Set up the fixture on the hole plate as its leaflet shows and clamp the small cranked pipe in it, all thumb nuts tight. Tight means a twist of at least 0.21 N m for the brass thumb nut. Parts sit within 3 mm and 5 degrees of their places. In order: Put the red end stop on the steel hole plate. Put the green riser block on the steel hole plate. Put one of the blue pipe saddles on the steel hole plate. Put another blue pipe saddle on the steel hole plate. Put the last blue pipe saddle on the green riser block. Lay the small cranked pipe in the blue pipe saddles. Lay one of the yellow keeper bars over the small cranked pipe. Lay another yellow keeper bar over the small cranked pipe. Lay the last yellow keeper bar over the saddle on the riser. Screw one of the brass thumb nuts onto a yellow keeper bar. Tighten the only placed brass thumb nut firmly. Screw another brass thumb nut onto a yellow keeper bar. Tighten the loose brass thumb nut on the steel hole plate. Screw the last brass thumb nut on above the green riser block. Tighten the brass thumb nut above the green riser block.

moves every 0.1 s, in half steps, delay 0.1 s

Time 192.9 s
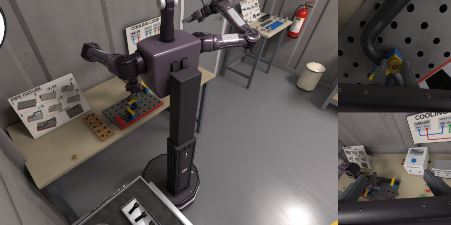C544 R526638622415550515535533587110e616631542 L436757558500600500598500481027e391642520

L501500497500606500500e501500502
L501500497500608500500e501500502
L501500497500608500500e499504498
L501500497500608500500
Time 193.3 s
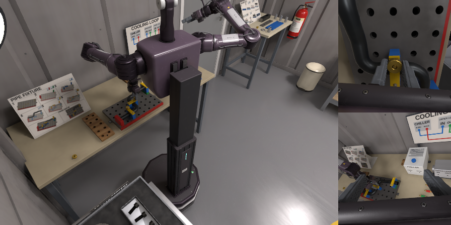C544 R526638622415550515535534587110e616631542 L436758558500600500543500410027e391642520

L501500497500602500510
L501500497500562500500
hold
L501500497500502500500
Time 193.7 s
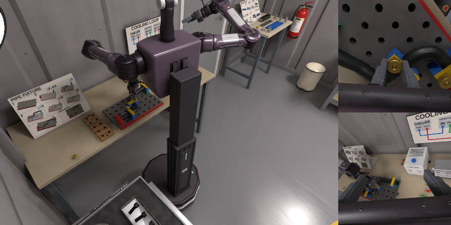C544 R526638622415550515535533587110e616630542 L436758558500600500485500401027e393638523

hold
hold
L498498497500492500500
L498498497500454500500
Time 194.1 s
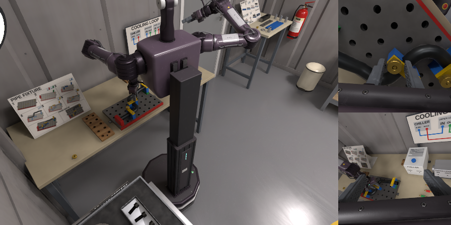C544 R526638622415550515535534587110e616630542 L437758558500600500486500401037e393639523

L498500497500412500500
L499500498502394499500
L499498498502392499500
L501498497500394500500
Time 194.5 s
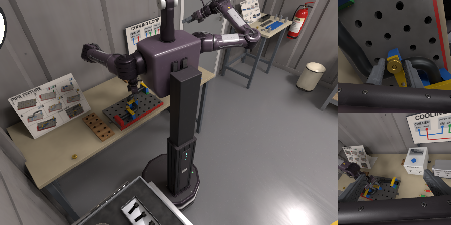C544 R526638622415550515535533587110e616630542 L436758558500600500550500413037e390646518

L501500497500392500500
L499500498500392500500
L499500498500392500500
L498500497500392500500
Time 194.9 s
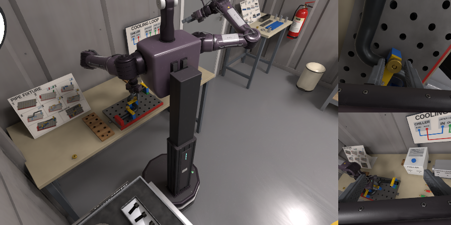C544 R526638622415550515535534587110e616630542 L436758558500600500598500478037e388653513

L500498496500394500500
L501498497500392500500
L501500497500392500500e502520492
L501500497500394500500
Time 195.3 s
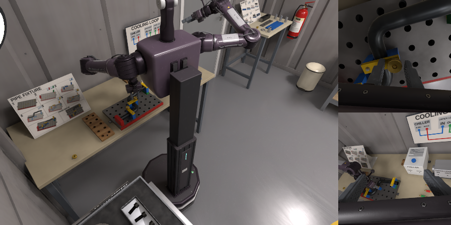C544 R526638622415550515535533587110e616630542 L436758557500600500582500558037e388659510

L499498498500392500500
L500500496500392500500
L500500496500394500500e505520492
L499500498500392500500e504504502
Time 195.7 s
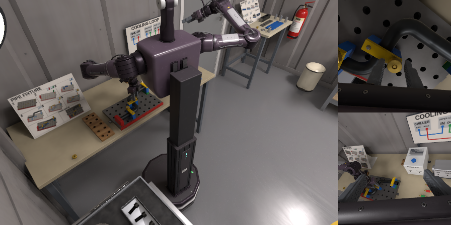C544 R526638622415550515535534587110e616631542 L437758557500600500512500599037e388664507

L499498498500392500500e502500503
L501498497500392500500e502496506
L501500497500392500500
L501498497500394500500e501500502
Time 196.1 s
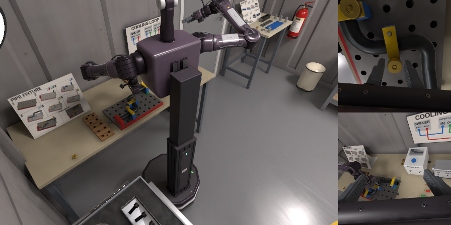C544 R526638622415550515535533587110e616631542 L436758558500600500434500575037e389665507

L500498496500394500500e501500502
L499498498500392500500e500496504
L498500497499392498500e501500502
L499498498500392500500
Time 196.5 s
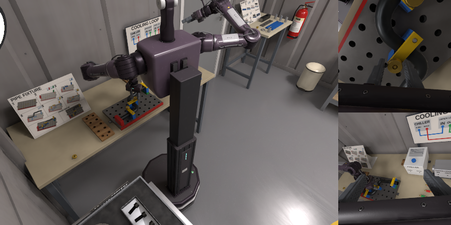C544 R526638622415550515535533587110e616630542 L436758557500600500401500513037e389664507

L501500497500400500500
L501500497502440499500
L500500496500480500500
hold
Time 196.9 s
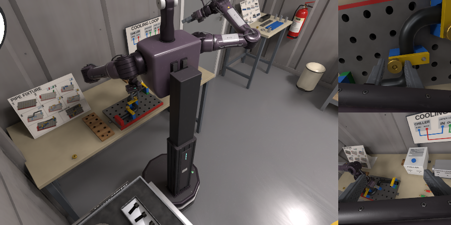C544 R526638622415550515535534587110e616630542 L436758557500600500415500448037e389667505

L501498497500500500463
L499498498
hold
hold
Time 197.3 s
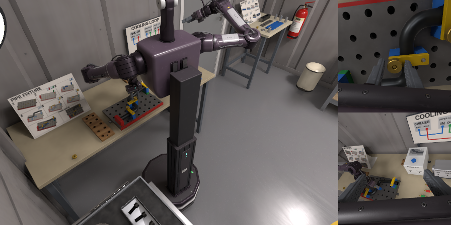C544 R526638622415550515535534587110e616630542 L436758557500600500416500446032e389667505

hold
hold
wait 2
L501500497502546499500e496484509
L501500497502592499500
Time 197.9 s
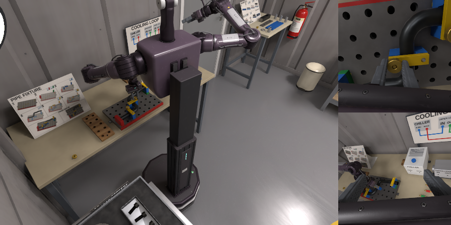C544 R526638622415550515535533587110e616630542 L436758558500600500416500447026e389667505

L501500497500606500500
L501500497500608500500
L501500497500608500500
L501500497500608500500e499472517
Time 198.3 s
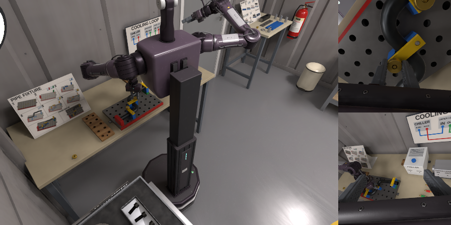C544 R526638622415550515535533587110e616631542 L436758558500600500405500530026e388661509

L501500497500608500500
L501500497500608500500
L501500497500608500500e503474519
L501500497500608500500
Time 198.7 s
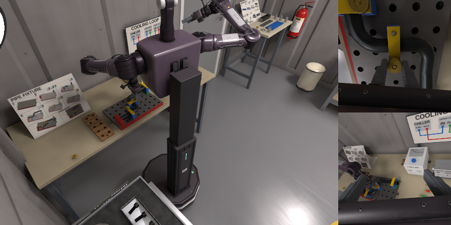C544 R526638622415550515535533587110e616630542 L436758558500600500458500591026e388655512

L501500497500608500500
L501500497500608500500e507470522
L501500497500608500500
L501500497500608500500
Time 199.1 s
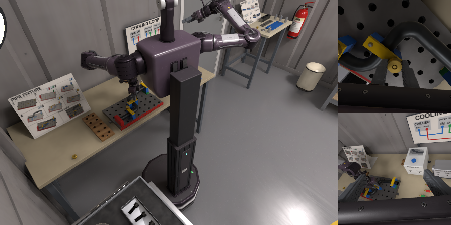C544 R526638622415550515535533587110e616630542 L436758558500600500530500596026e389650515

L501500497500608500500e512470523
L501500497500608500500
L501500497500606500500e510482515
L501500497500608500500
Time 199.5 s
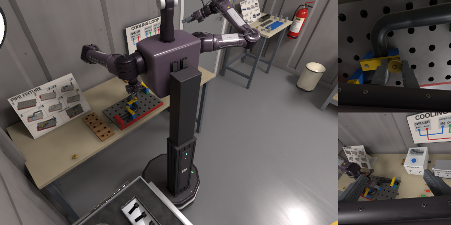C544 R526638622415550515535533587110e616630542 L436758558500600500595500533026e391643520

L501500497500608500500e502498503
L501500497500608500500e497510495
L501500497500608500500e500502500
L501500497500608500500e501500502
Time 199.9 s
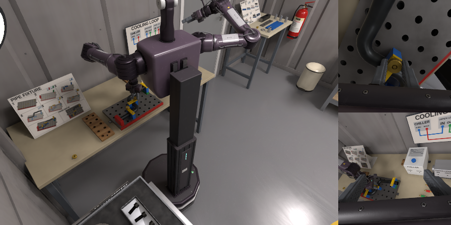C544 R526638622415550515535534587110e616630542 L436758558500600500588500452026e392642521

L501500497500608500500e501500502
L501500497500608500500e501500502
L501500497500608500500e501500502
L501500497500600500511e502498503
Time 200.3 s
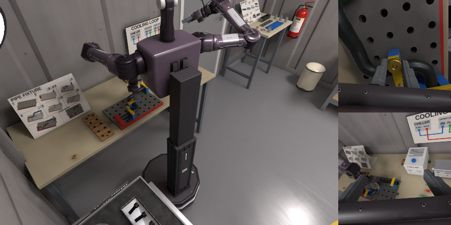C544 R526638622415550515535533587110e616631542 L436758558500600500523500403026e392642521

L501500497500562500500
hold
L501500497500502500500
hold
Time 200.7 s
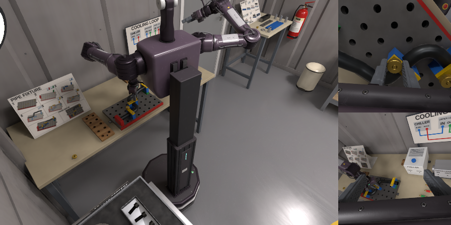C544 R526638622415550515535534587110e616631542 L437758557500600500485500401037e392641521

hold
L498498497500492500500
L498498497500454500500
L499500498500412500500
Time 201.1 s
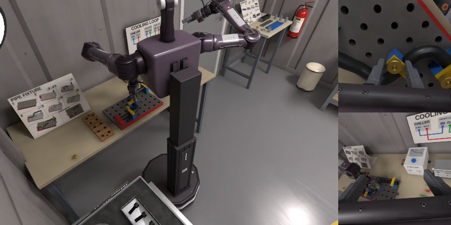C544 R526638622415550515535534587110e616631542 L437758557500600500492500400037e391642520

L501500497500394500500
L500498496500392500500
L498500497500392500500
L499500498500392500500
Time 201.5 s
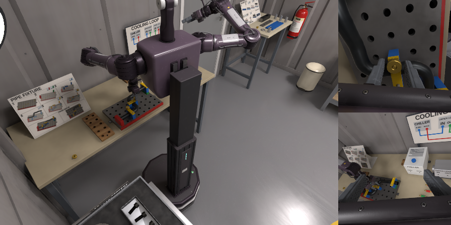C544 R526638622415550515535533587110e616631542 L437758557500600499567499425037e389650515

L499500498501394502500
L499500498501392502500
L501498497500392500500
L501498497500394500500
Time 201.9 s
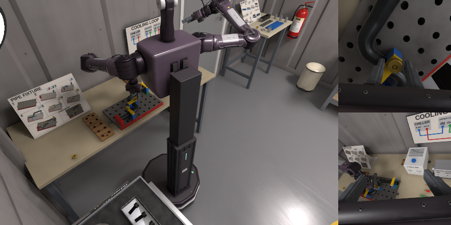C544 R526638622415550515535533587110e616631542 L436758558500600500599500489037e388655512

L501500497500394500500e501522487
L501500497500392500500
L498498497500392500500
L498500497500392500500
